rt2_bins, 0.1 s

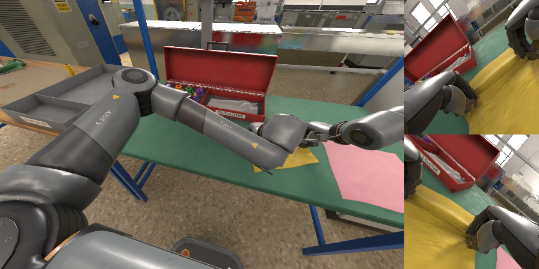R 555 -272 17, 8 2 -100, 99 15 8, 0, tips 18 41 122, 24 56 123, 6 51 125, -13 41 57. L 505 -101 17, 9 0 -100, -98 -20 -8, 0, tips 18 -45 122, 25 -58 124, 6 -52 124, -13 -42 57. Base. Head 14 46. Camera 128 20 417, 68 17 -72, 25 -97 0

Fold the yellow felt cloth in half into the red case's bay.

0 128 128 129 128 128 128 255 128 128 128 128 128 128 128 128 128 128 128 128 128 128 129 128 128 128 255 128 128 128 128 128 128 128 128 128 128 128 128 128 128 128 128 128
